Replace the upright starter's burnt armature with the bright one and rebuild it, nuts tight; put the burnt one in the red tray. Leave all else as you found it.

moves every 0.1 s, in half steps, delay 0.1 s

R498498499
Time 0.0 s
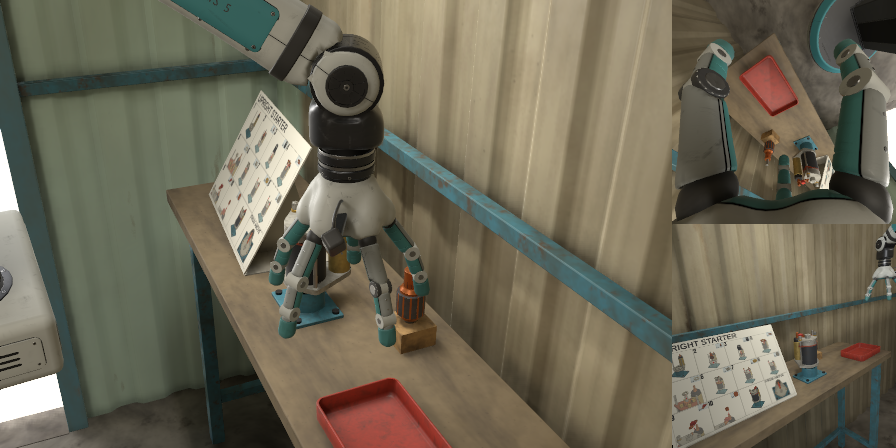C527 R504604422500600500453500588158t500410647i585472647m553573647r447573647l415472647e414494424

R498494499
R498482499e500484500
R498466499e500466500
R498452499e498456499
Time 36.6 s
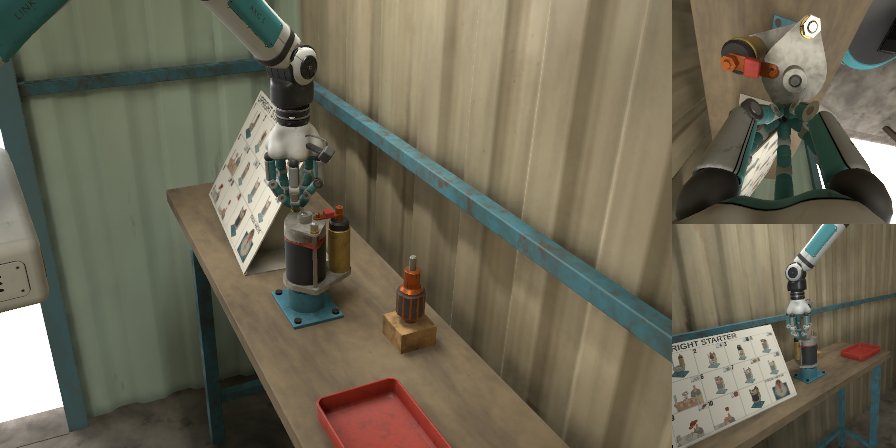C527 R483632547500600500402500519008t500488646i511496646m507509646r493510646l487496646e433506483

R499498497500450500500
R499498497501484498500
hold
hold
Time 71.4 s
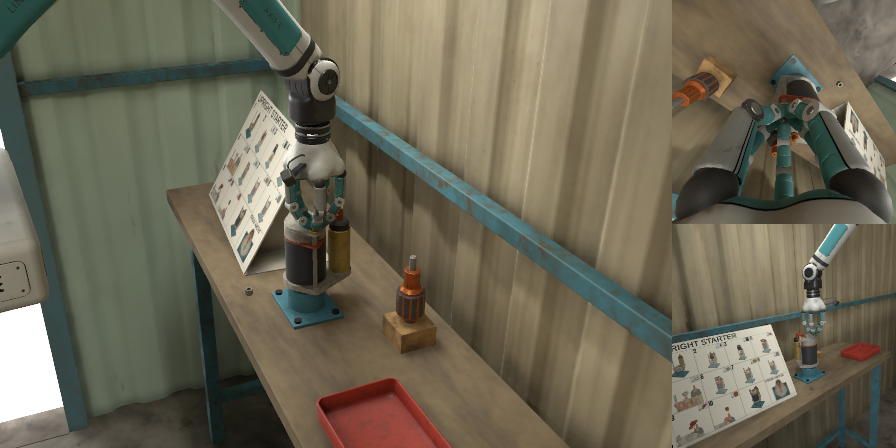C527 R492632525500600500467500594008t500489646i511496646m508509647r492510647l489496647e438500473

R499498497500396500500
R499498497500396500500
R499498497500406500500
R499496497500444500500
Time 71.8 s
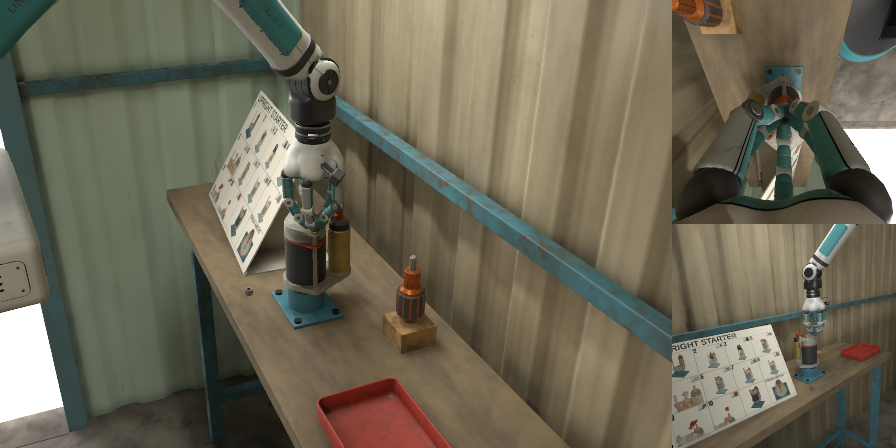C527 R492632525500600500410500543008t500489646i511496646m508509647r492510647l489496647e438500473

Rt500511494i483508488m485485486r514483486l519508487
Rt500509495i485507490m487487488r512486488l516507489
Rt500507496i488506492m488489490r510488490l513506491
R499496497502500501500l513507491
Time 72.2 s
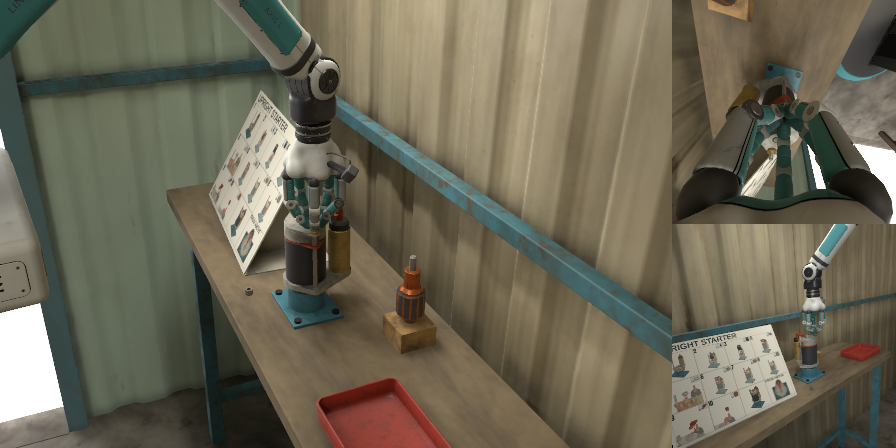C527 R492632525500600500404500529009t500489646i511497646m508510647r492511647l489496647e438500473

R498488496r511487490
R500480496500502500500i488505492
R506476490500508500500
R518480478500520500500
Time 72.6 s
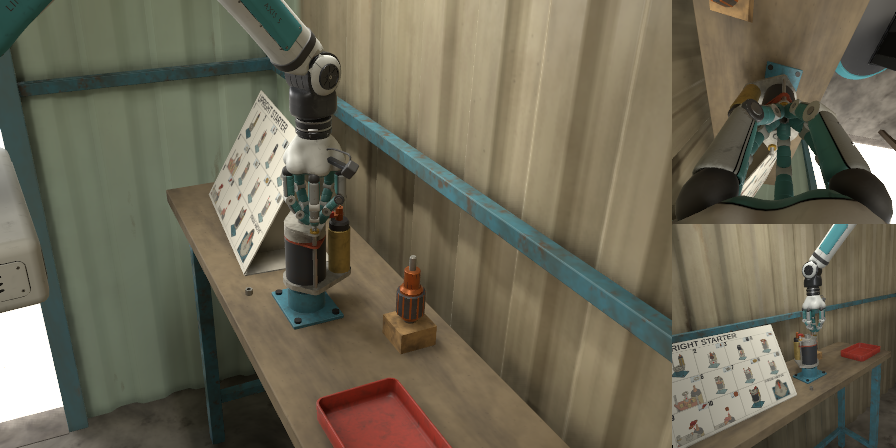C527 R493629525500600500404500530009t500489646i511497646m508510647r492511647l488496647e437499472

R539502456500544500500
R560524438500566500500
R570540428500584500500i487505492m487487489r512486489l515507490
R570546428500596500500t500509495i485506490m486486488r513484488l516508489
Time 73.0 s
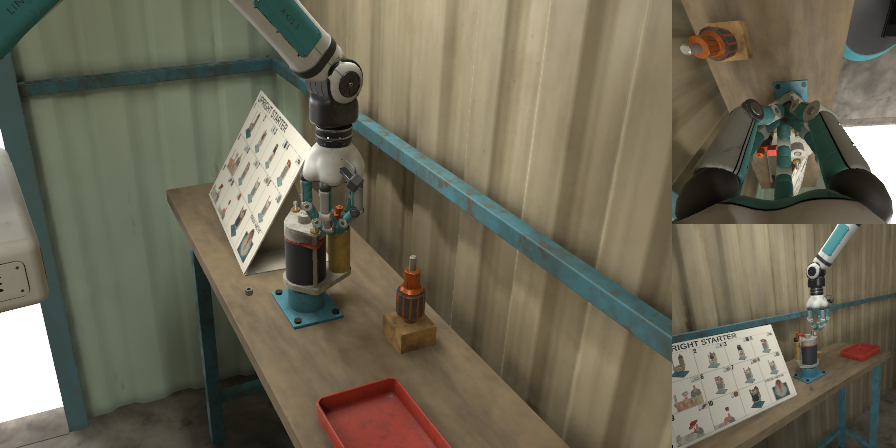C527 R503631515499600500423500564009t500489646i511497646m508510647r492511647l488496647e442500468

R563548433501600498500t500510494i484507489m485485486r514483486l518509487
R558548437499600497500t500511494i483507489m485484486r515482486l519509487
R556548440498598499500
R555550442500598500500i483507488r514483486
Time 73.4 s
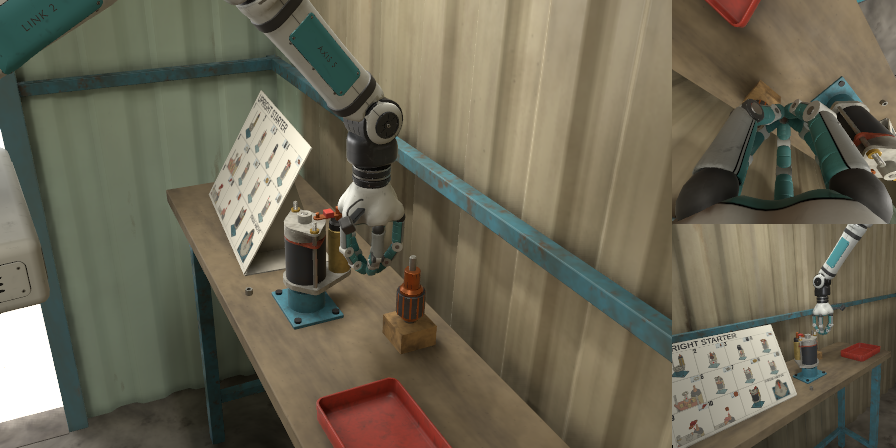C527 R517643501500600500488500599009t500489646i511497646m508510647r492511647l489496646e452508463

R555552442500600500500
R555552442499600497500
R556556440499600497500
R556560440501600498500
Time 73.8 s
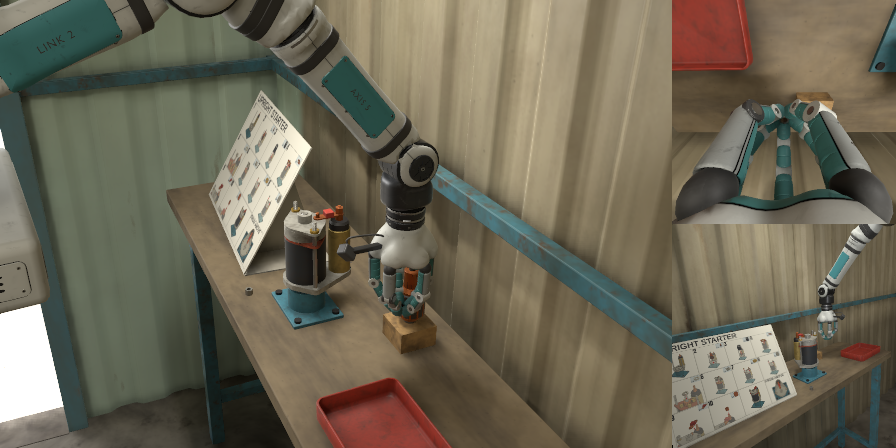C527 R529654489500600500559500581009t500489646i511497646m508510647r492511647l489496646e461519459

R558566440500600500500
R558570440500596500500
R549572448501578498500
R533564462499558497500
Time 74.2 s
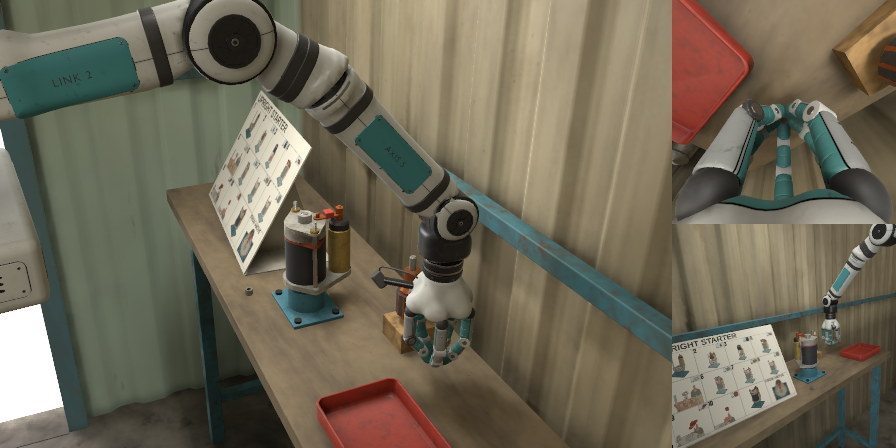C527 R542670476499600500598501520009t500489646i511497646m507510647r492511647l489496646e470536453

R517550480499532497500
R503534495501512498500t500507496i488505493m489489491r511488491l513507492
R498516499t500502499i496502498m497497498r503496498l504502498
R500504500t500499500i501500500m500501500r500501500l499500500
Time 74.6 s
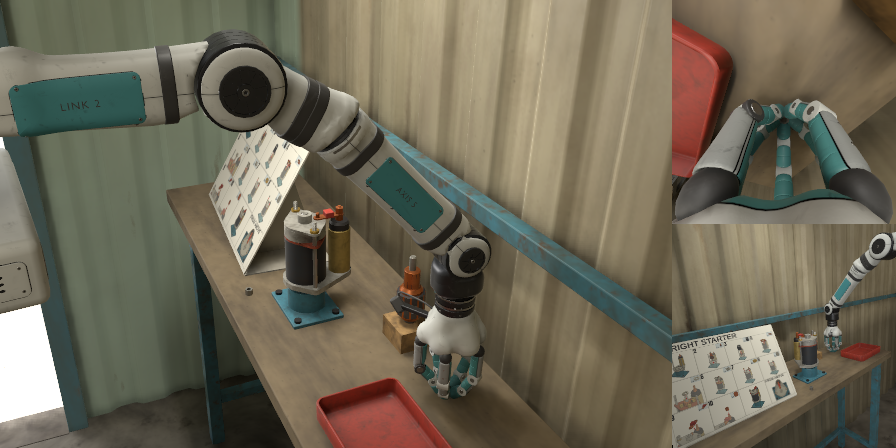C527 R546680472499600500600501499009t500489646i511497646m508510647r492511647l488496647e472549450

hold
Rt500499499i500500499m500500499r500501499
Ri500500499m500501499r499501499l500500499
Rt500497499i503499499m502503499r498503499l497499499
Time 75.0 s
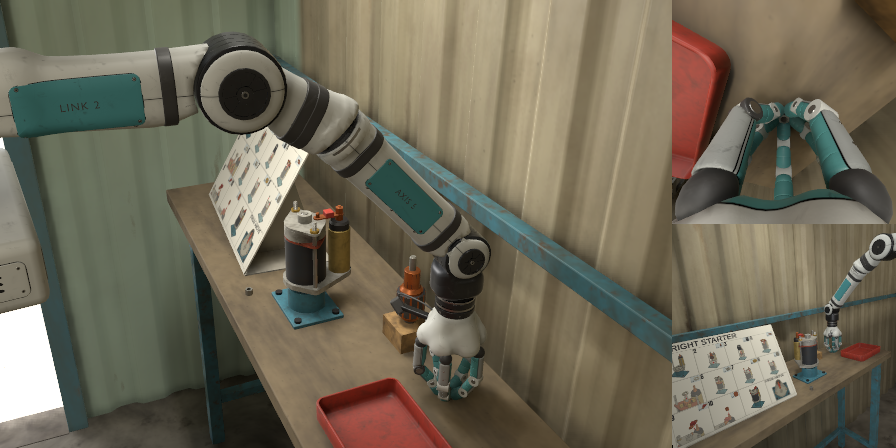C527 R546680472500600500600500499013t500487646i513496646m509512647r491512647l487496647e472550450

Rt500493501i508497500m504506500r496506500l493498500
Rt500492501i508497500m505507500r496507500l491497500
R497488498t500497501i503499501m501502501r499502501l497499501
R497468498500502500500t500498500i502499500m501502500r499501500l498499500
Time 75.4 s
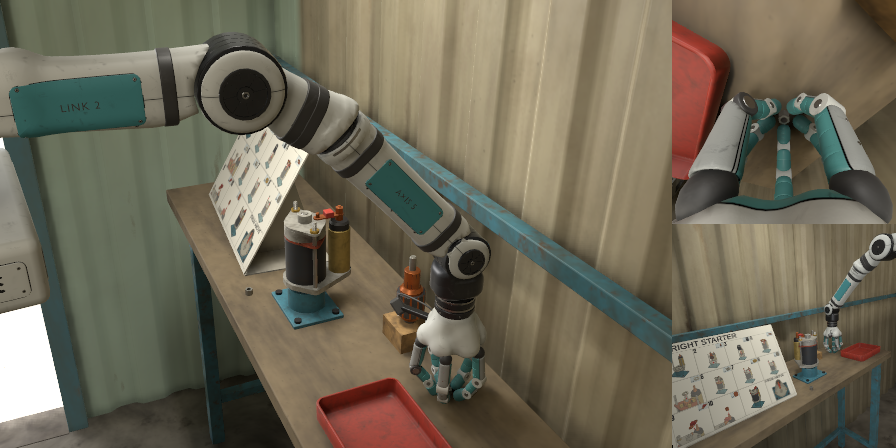C527 R546680472500600500600500499026t500480646i519494646m513517646r487518646l480494646e472550450

R496442502500512500500t500499500i501499501
R490418513500528500500
R481404526500542500500
R474398543500554500500
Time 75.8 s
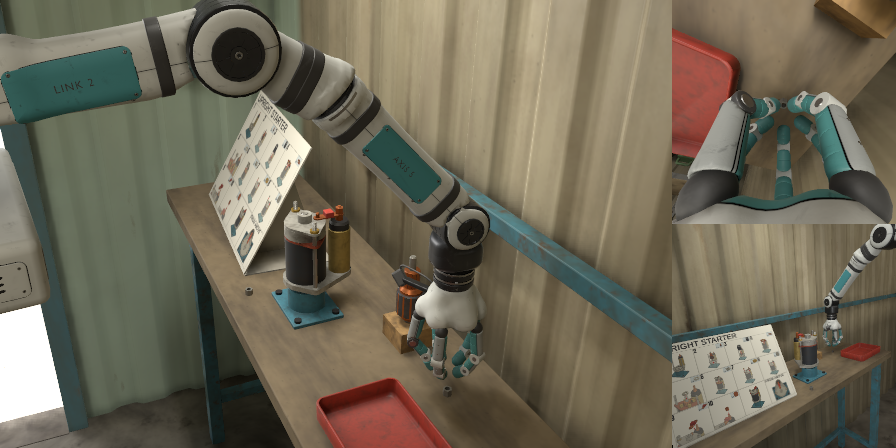C527 R544667474500600500599500485027t500479646i520493647m513518646r487517646l480493646e471539450

R466402554500562500500r501500500
R460410565499568502500
R454418570499572502500
R450424577500576500500
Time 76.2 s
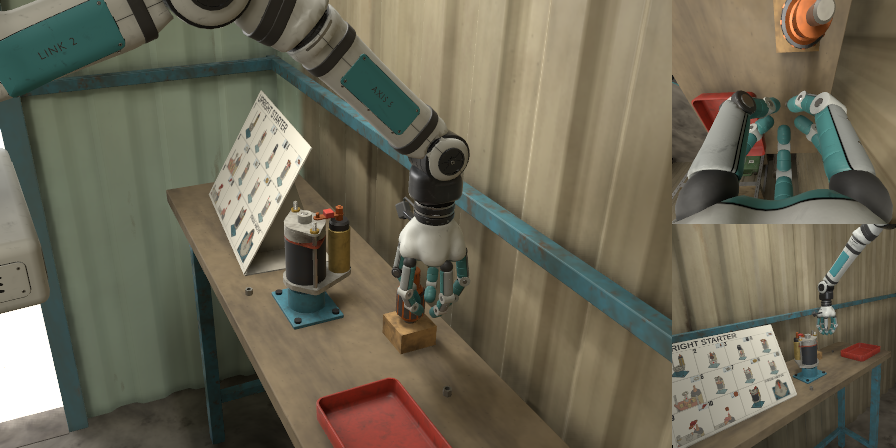C527 R537646487500600500580500440027t500479646i520493647m513518646r487518646l480493646e464522455

R448430581502578501500
R447436582502578501500
R446442587502578501500
R444448590501578503500
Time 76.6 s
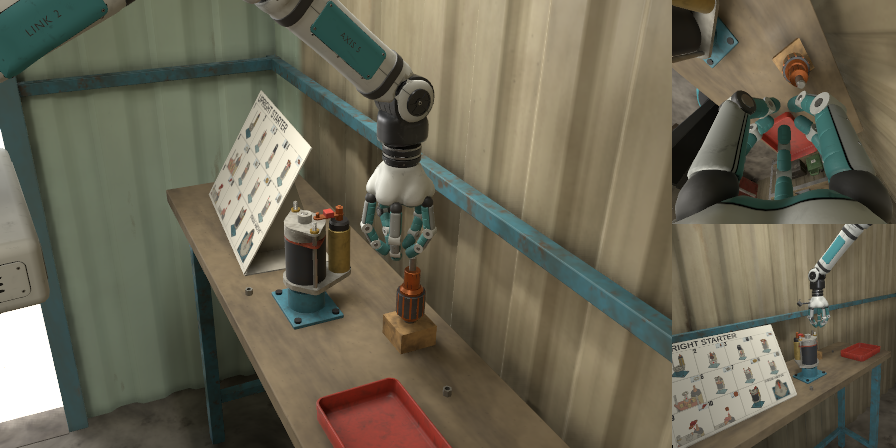C527 R526631506501600500534500406027t500479646i520493647m513518646r488517646l480493646e454511462

R443454592499576502500
R440460592500572500500
R440472592502566501500
R443484592502560501500
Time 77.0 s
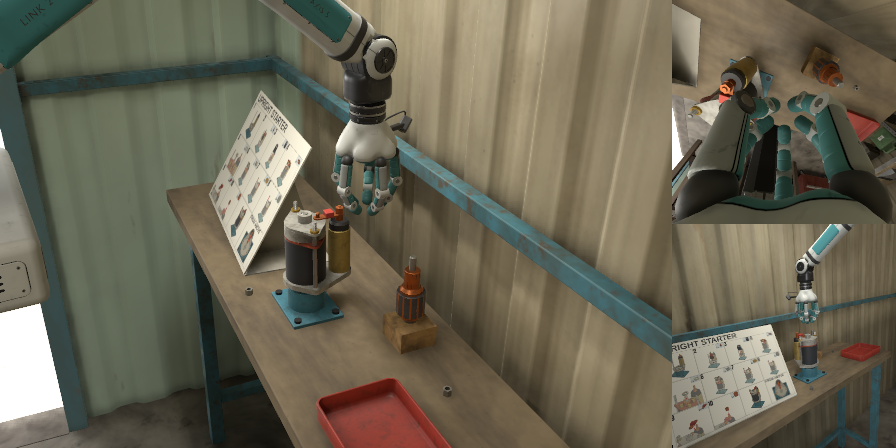C527 R513622527500600500479500402027t500479646i520493647m513518646r488517646l480493646e446507470

R450504577500548500500
R466526552500534500500
R481538526502522501500
R493536507
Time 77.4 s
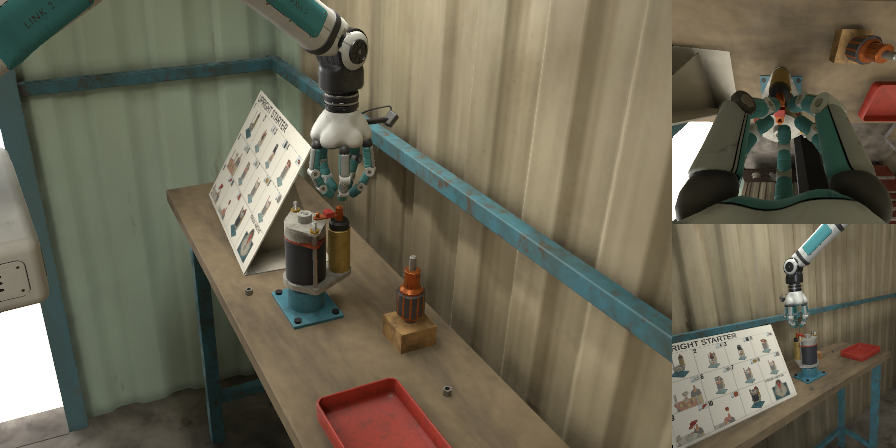C527 R504625542500600499449499414027t500479646i520493647m513518646r488517646l480493646e442510479

R498526499t500503500i497501499m499498500r501498500l502501500
R499512497t500505500i495502499m498496500r502496500l504502500
Ri495502500
Rt500505500i496502500m497496500r503496500l504502500
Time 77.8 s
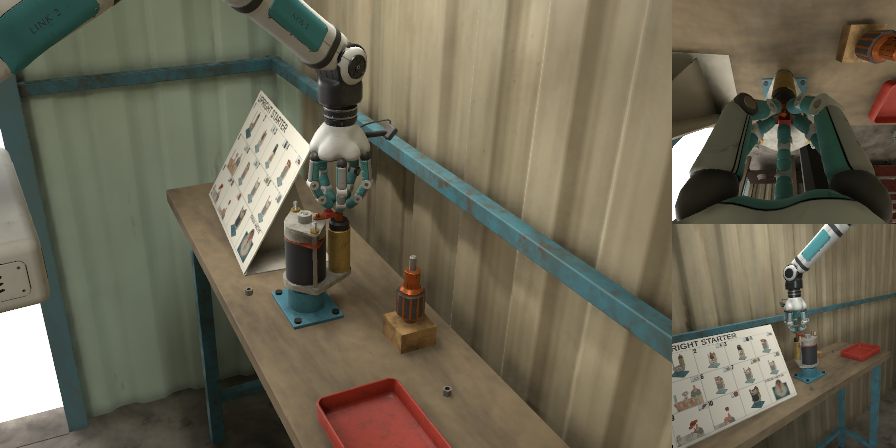C527 R503631543499600500447500415022t500482647i517494646m512516646r489515646l482494647e443514480

Rt500505500i496502500m497496500r503496500l505501500
Rt500505500i495502500m497496500l505501500
Rt500505500i495501500m497496500r503496500l505501500
Rt500505500i495501500m497496500r503496500l505502500
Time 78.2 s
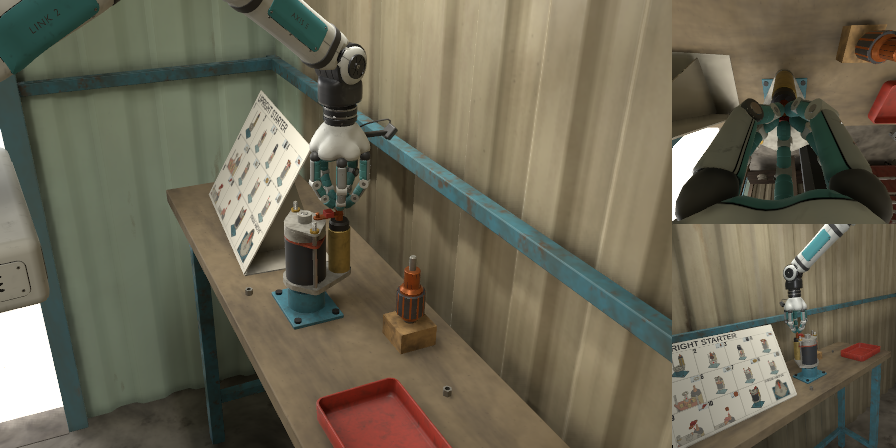C527 R503630543499600500447500415011t500488647i513496647m509511647r492511647l487496647e443514480

R498502496t500505500i494502500m497496500r503496500l505502500
R498512496t500506499i493502500m496495499r504495499l506502499
R499514497t500506499i492502501m495494500r505494501l508502501
R498510496t500503499i493502499r504494500l508502500
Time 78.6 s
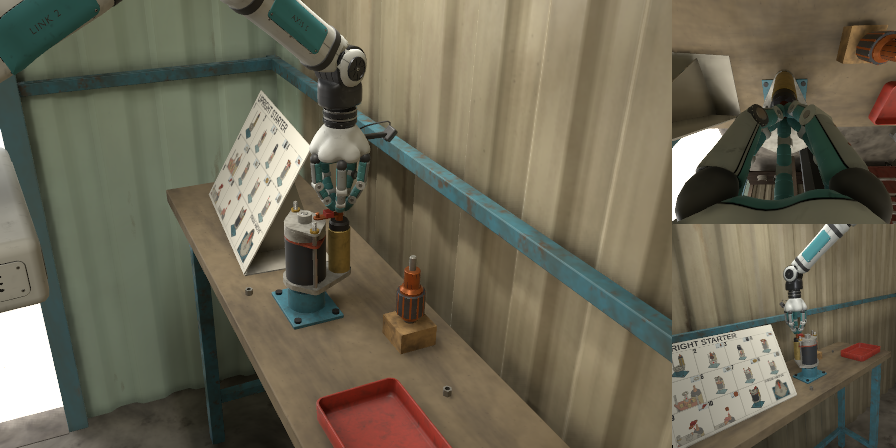C527 R503631543500600500447500415005t500492648i510497649m507510648r493510648l489497649e443514481

R498512496500476500500t500507495i489504491m494492493r506490492l511503492
R498514496500434500500
R498514496500404500500i490503491l510503491
R498512496500396500500r505494495
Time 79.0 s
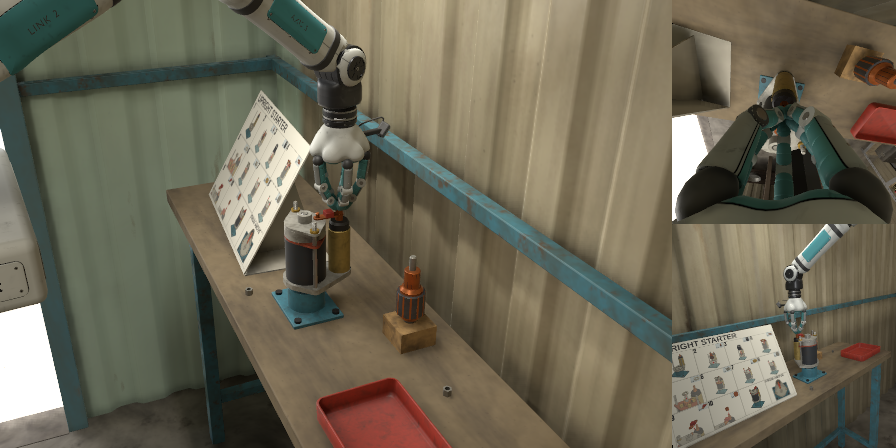C527 R503631543500600500477500403001t500493646i509499648m505507646r494508647l489497648e443515481

R499510494500394500500i489502494m496493496
R499510494500394500500r505493495
R499510494500394500500l511503494
R499510494500394500500
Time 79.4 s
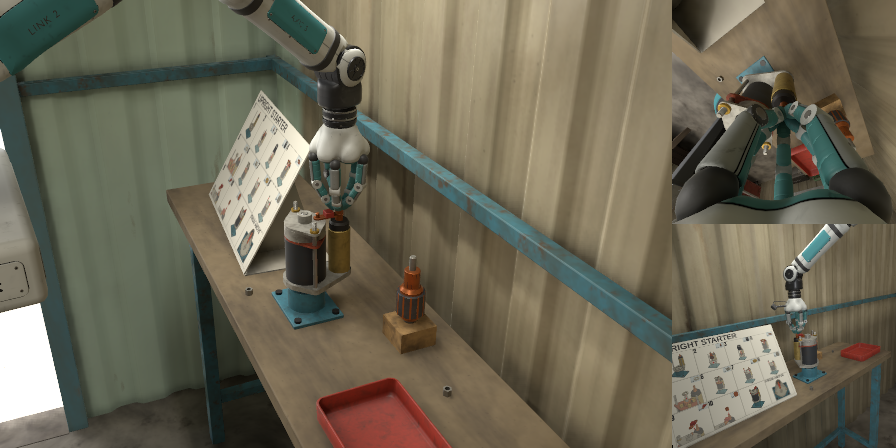C527 R503631543500600500553500415001t500493646i510498648m504508646r494508647l489497648e443515481

R499510494498394499500
R499510494498394499500
R499510494499394502500t500506497i487503493m496492495r507493495l511504494
R499510494499394502500t500507497i486503492m495491495r508492494l512504493
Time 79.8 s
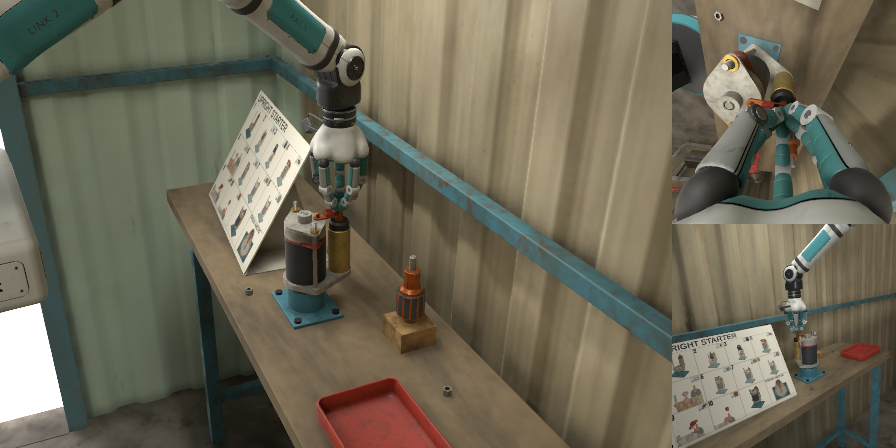C527 R503631543500600500598500478001t500493646i510498648m504508646r493507646l490497647e443514481

R499510494500394500500t500508496i485504491m494490494r509491493l513504492
R499510494500394500500i484504490m493489493r510490492l514505491
R499512494500394500500t500509494i482504489m493488491r510489491l515506490
R499512494500394500500t500510494i481505488m492488491r511488490l516506489
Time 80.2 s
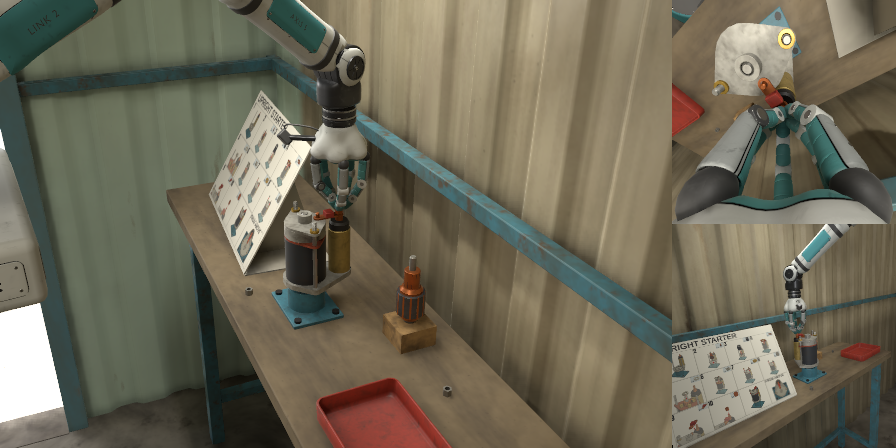C527 R503631543500600500584500554001t500494646i510498648m504507646r493507647l491496647e443515481

R500512496500394500500t500511493i480505487m491487490r511487489l518507488
R500510496500396500500t500512493i479506486m491486489r512486488l519507487
R500510496500396500500i478506485m490485488r513485487l520507486
R500510496500394500500t500513492i477506484m490484487r514484487l521508485
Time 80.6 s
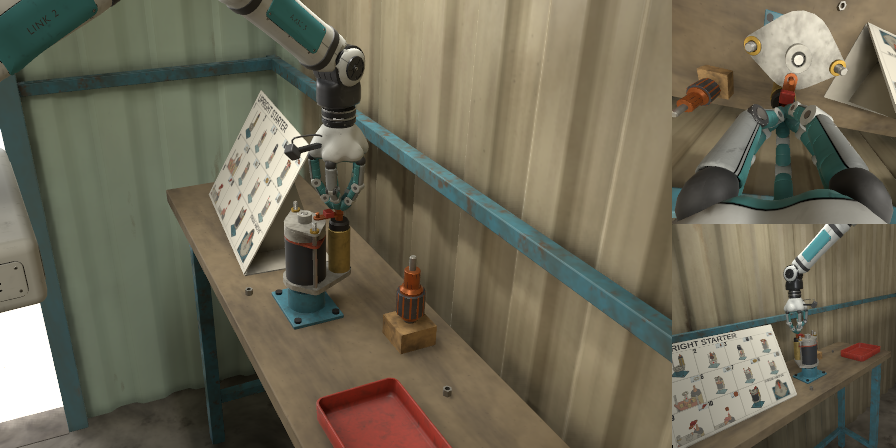C527 R503631543500600500521500598000t500494646i510498648m504507646r493507646l490496647e443514481

R502510497500394500500t500514491i476506483m489483486r514483486l522508484
R502510497500394500500i476507483r514483485l523508484
R502510497501394498500
R501510498501394498500
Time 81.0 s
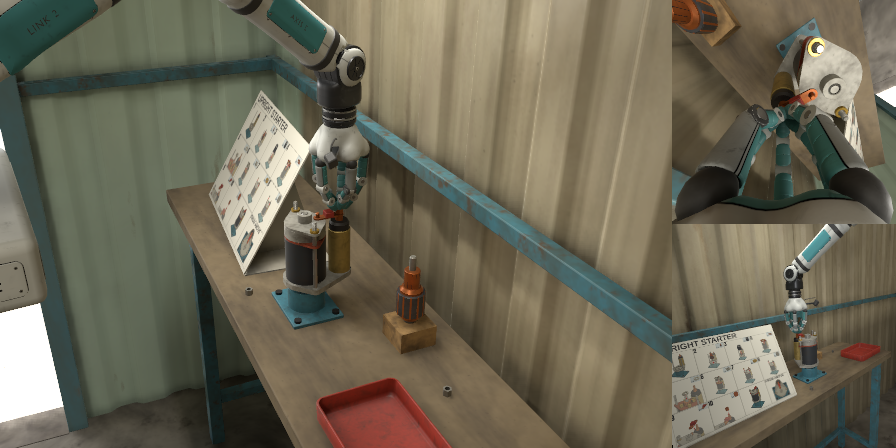C527 R503631542500600500445500583000t500494646i510498648m504507646r493507646l490496647e443514481

R501510498500394500500
R501510498500394500500
R501510498500394500500
R499510497500394500500t500513492i477506484m489483487r514484486l522508485
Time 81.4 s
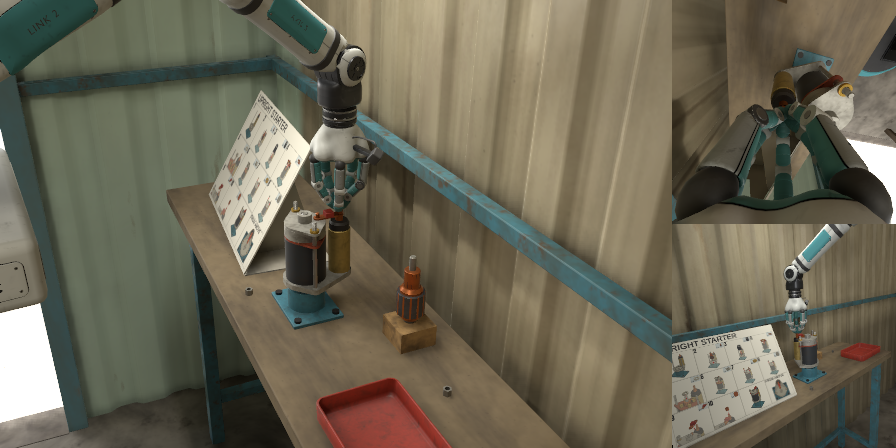C527 R503631542500600500402500519000t500494646i510498648m504507646r493507646l490496647e443514481

R498510499500394500500t500505495i487503490m495491492r508492492l513505490
R498508499501404498500t500492499i502498496m504503498r499504498l498500497
R498500499501442498500t500485501i510495499m508509501r494510500l490497499
R499492497500490500500t500486502i510495500m508509502r495510501
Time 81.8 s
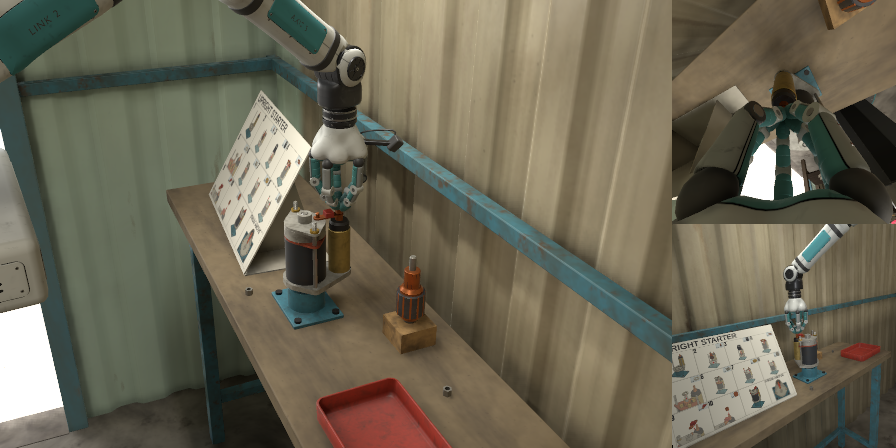C527 R503632543500600500414500450005t500491644i512497646m505509644r492509645l488495646e443514481

R499488494500546500500l493498501
R499492494500586500500
R498496496500602500500
R499498497501604498500l499500500
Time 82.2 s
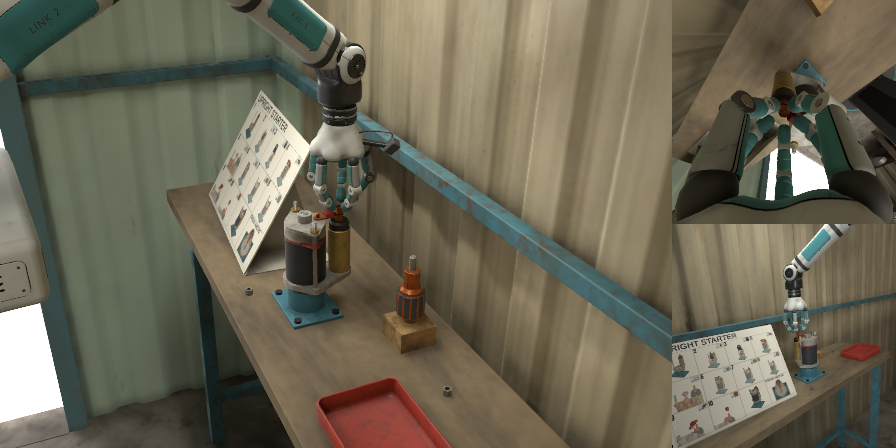C527 R503630543500600500401500488026t500479646i520493647m512517647r488517646l480493647e443514480

R499498497501604498500
R498498496502604501500
R498498496502604501500
R499498497500604500500
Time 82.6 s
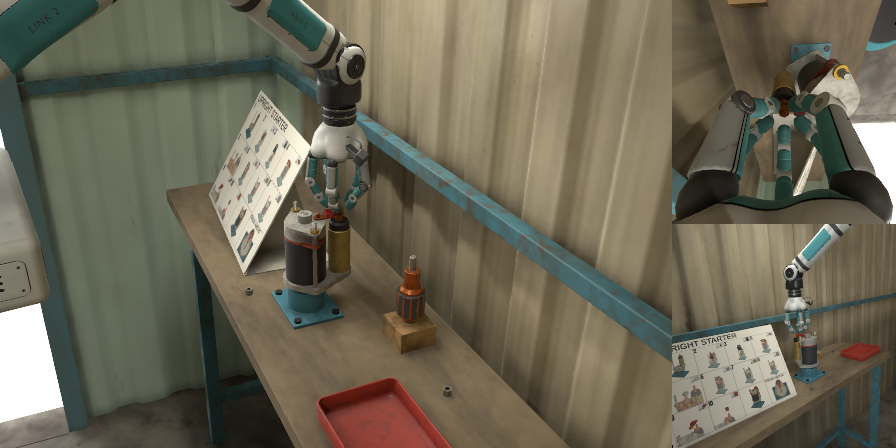C527 R503630543500600500422500563027t500479646i521493647m512517647r488517647l480493647e442513480

R499498497500604500500
R499498497500604500500
R499498497500606500500
R498498496500606500500
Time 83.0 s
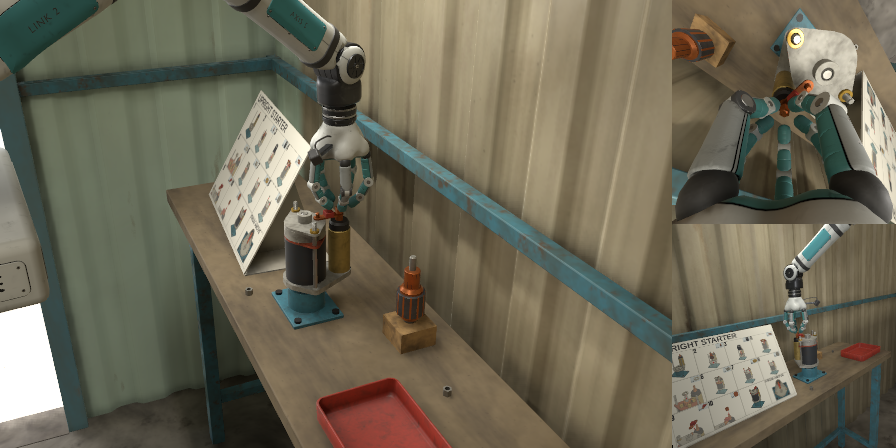C527 R503630543500600500490500599027t500479646i521493647m512517647r488517647l480493647e442513480

R498498496500604500500
R499498497500604500500
R499498497502604501500
R499498497502604501500
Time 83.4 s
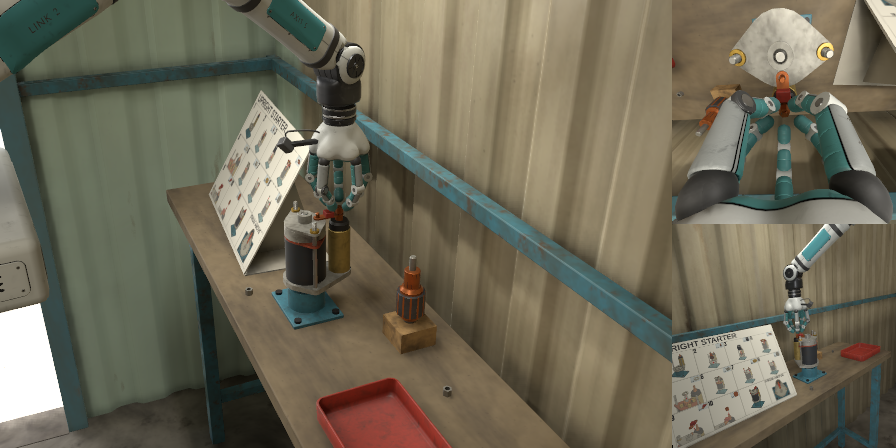C527 R503630543500600499564500577027t500479646i521493647m512517647r488517647l480493647e442513480

R499496497500604500500
R499498497500604500500
R499498497500604500500
R499498497500604500500
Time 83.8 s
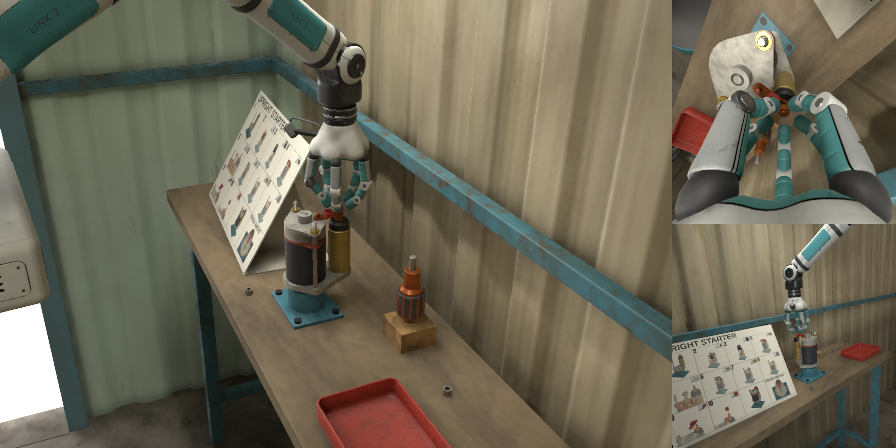C527 R503630543500600500600500508027t500479646i521493647m512517647r488517647l480493647e443514480

R499496497501604498500
R499498497501606498500
R498498496500606500500
R498498496500604500500
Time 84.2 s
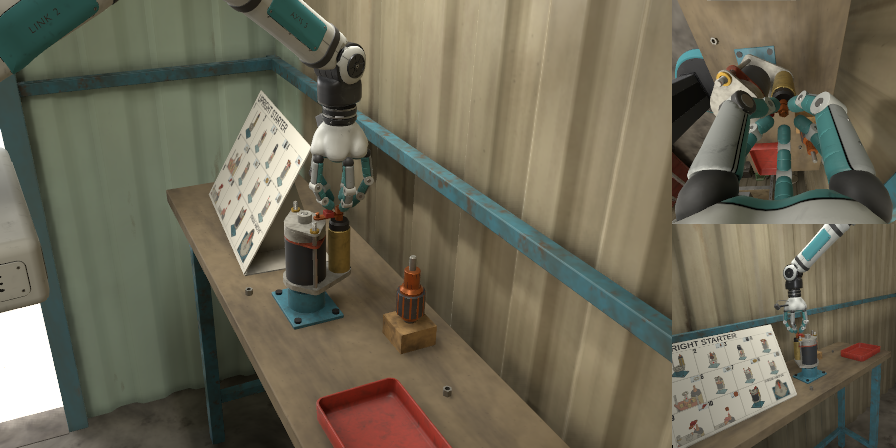C527 R503630543500600500575500434027t500479646i521493647m513517647r488517647l480493647e442513480

R499496497500604500500
R499498497500604500500
R499498497500604500500t500501500i499501500m499499500r500499500l501500500
R499498497501604498500t500504500i495502500m497496500r502496500l504501500
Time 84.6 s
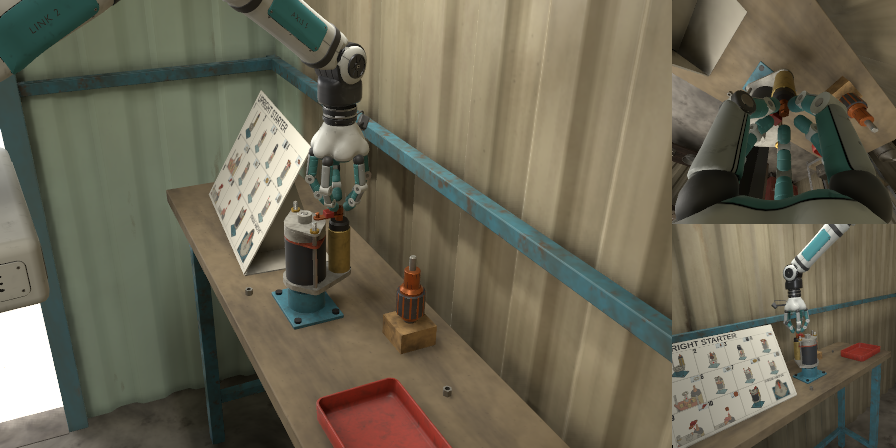C527 R503630543499600499506500400027t500479646i521493647m512517647r488517647l480493647e443514480

R499496497501602498500t500505500m497495500r503496500l505502500
R498498496500572500500t500505500i495502500m497495500r503496500l505502500
R498498496500532500500t500505500i494502500m496495500r503496500l505502500
Rt500505500i494502500m496495500r503496500l505502500
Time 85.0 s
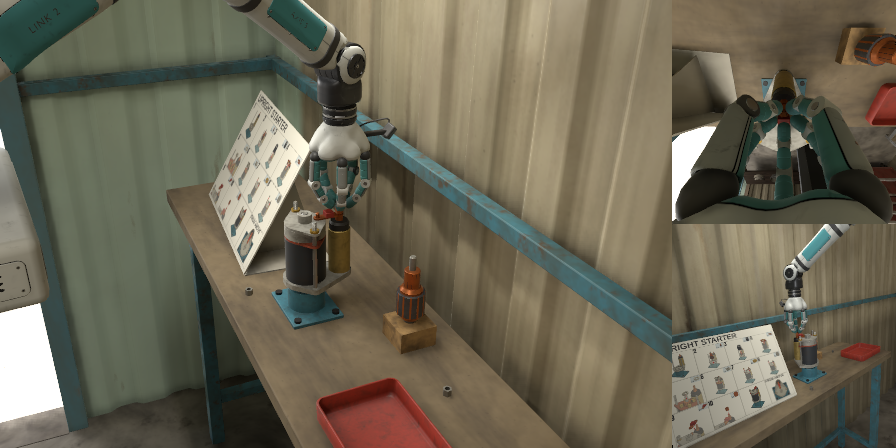C527 R503630543500600500447500415016t500484647i516495647m509513647r490513647l484495647e443513480

Rt500505500i494502499m496495499r503496500l505502500
Rt500505500i494502499m496494499r503495500l506502500
Rt500505500i494502499m496494501r504495499l506502499
R499498497t500506500i493502501m495493501r504494500l508502501
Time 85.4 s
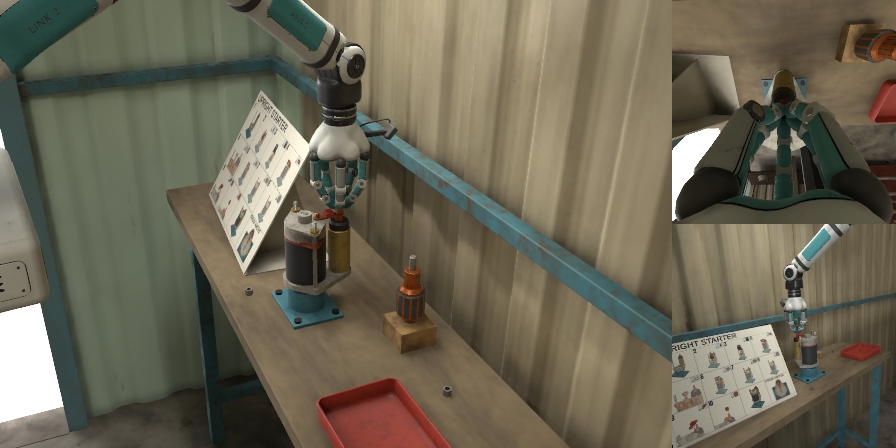C527 R503630543500600500446500416007t500489647i511497648m506509648r492510648l489497648e442513480

R499504497t500507499i492503501m496494500r506493501l508502501
R499514497500498500500t500505497i492502495m494491495r505493496l508502495
R499516497500468500500t500506495i491503492m493489493r506492492l509503492
R499516497500426500500t500507494i489503490m492487491r506491490l511502490
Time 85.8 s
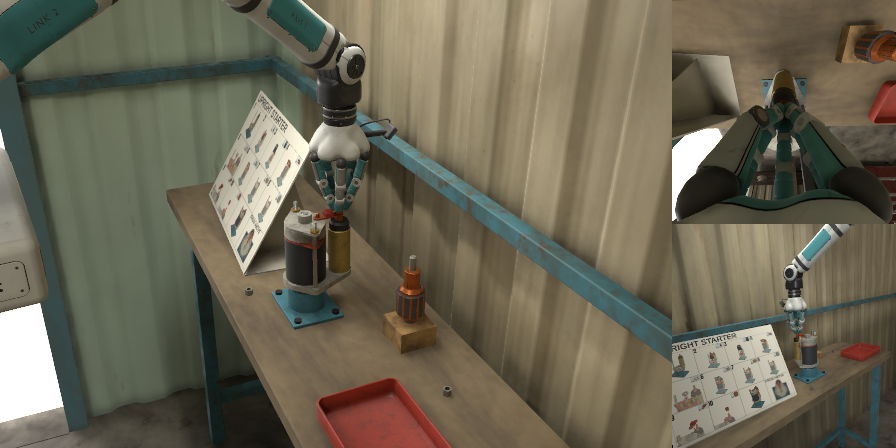C527 R503631542500600500449500414001t500491648i509498650m504508651r496506649l491499650e443514481

R498514499500402500500t500509496i488504493m492486493r505493494l513503493
R498512499500394500500t500507497i488503495
R498512499499394502500
R498514499499394502500m492485492l513503494
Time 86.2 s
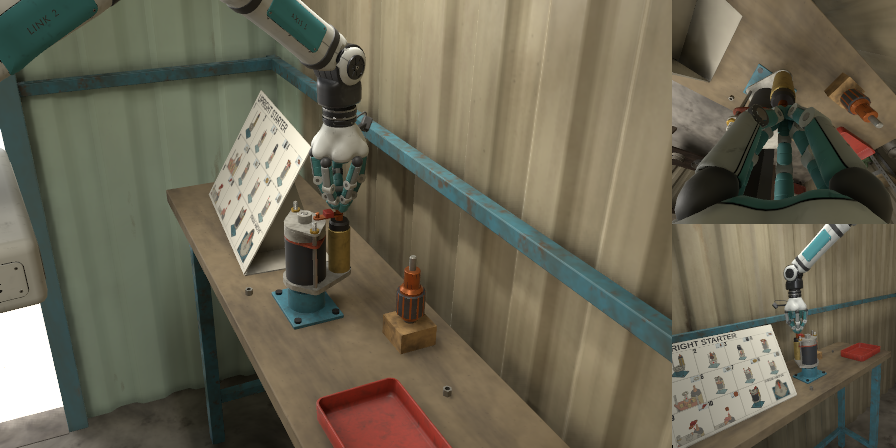C527 R503631542500600500519500402000t500492647i509499649m504509651r496506647l490498649e443514481

R497514498502394501500
R497514498502394501500
R497514498500394500500
R497514498500394500500
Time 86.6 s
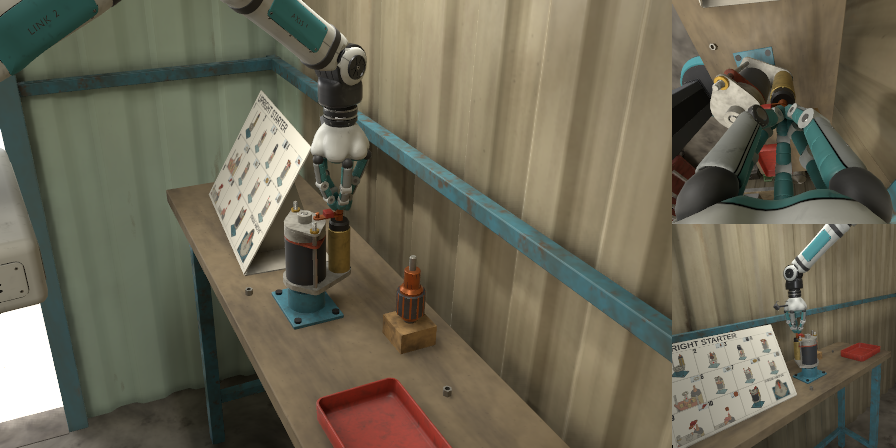C527 R504631543500600500583500445001t500492647i509499649m504509651r495505647l491495650e443514481

R495514497499394502500
R495514497499394502500
R496514495500394500500
R496514495500394500500
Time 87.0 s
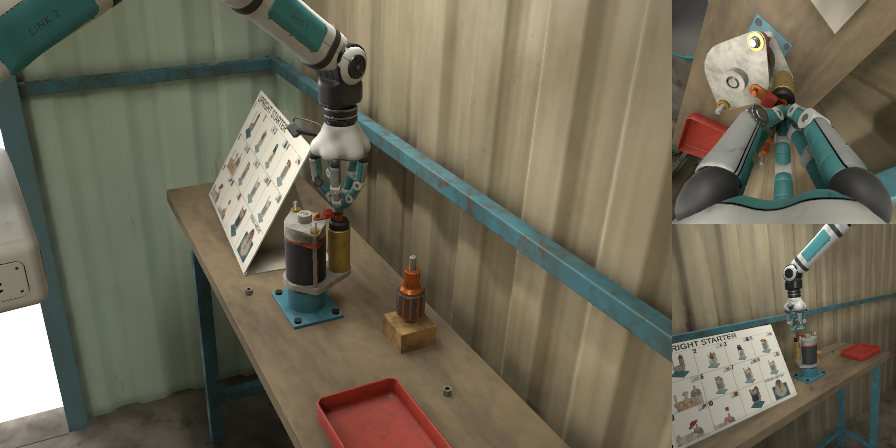C527 R504631543500600500598500520001t500492647i509499649m504509651r495505647l489495650e443515481

R496514495500394500500
R496514495499394502500
R497514493499394502500
R497514493500394500500
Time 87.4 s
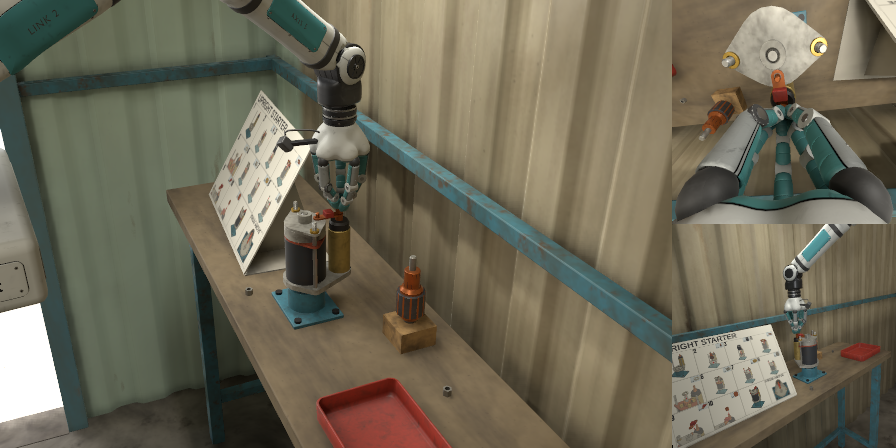C527 R503631543500600500554500584001t500492647i509499649m504509651r495505647l489495650e443514481

R497514493500394500500
R497514493498394499500
R500514493498394499500
R500514493500394500500
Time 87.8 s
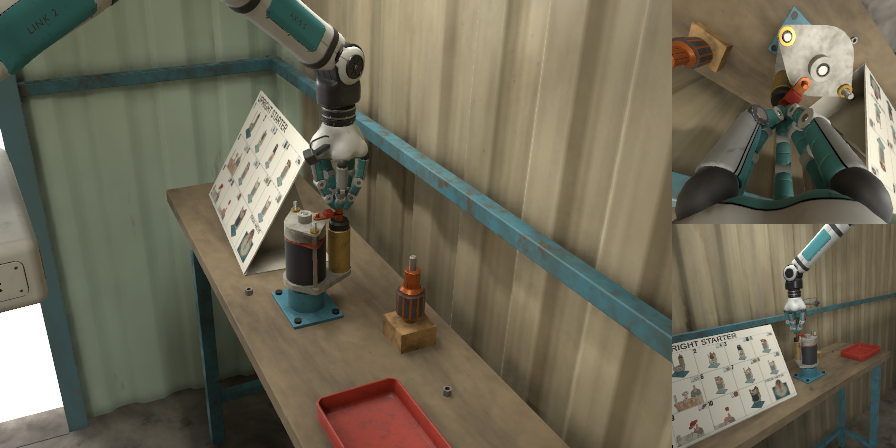C527 R503631543501600500478500598001t500492647i509499649m504509651r495505647l489495650e443514481

R501514494499394502500
R501514494500394500500
R501514494500392500500
R500514496500392500500
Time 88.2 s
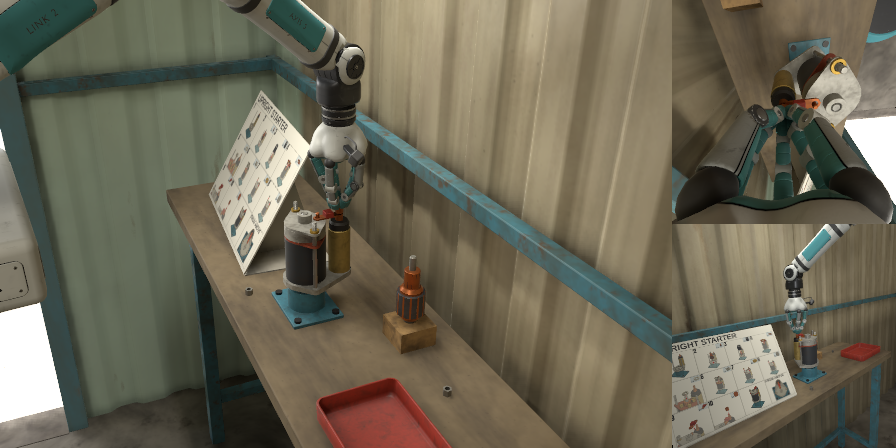C527 R503631543500600501415500552001t500492647i509500649m504509651r494505647l489495650e443514481

R500514496500394500500
R502514497500394500500t500506497i489501494m493486493r506495495l513505493
R502514497501394498500t500499498i497498496m499493496r501501497l505503495
R502510497501410498500t500490499i507495497m506503496r496509499l495499496
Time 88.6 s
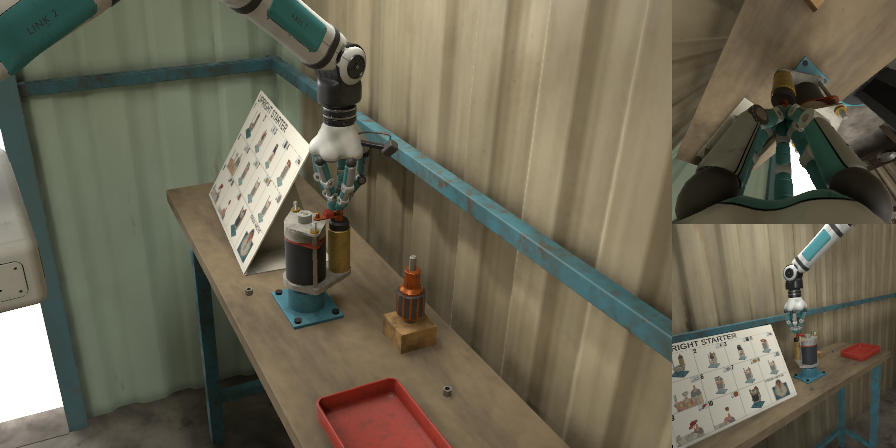C527 R503631543499600500403499476001t500492647i509500649m504510651r494505647l489496650e443514481

R502504497500452500500t500487500i511494498m510508496r494512500l491498496
R502496497500502500500m511509494
R500492496501554498500t500494501
R496492495501590498500m503503499
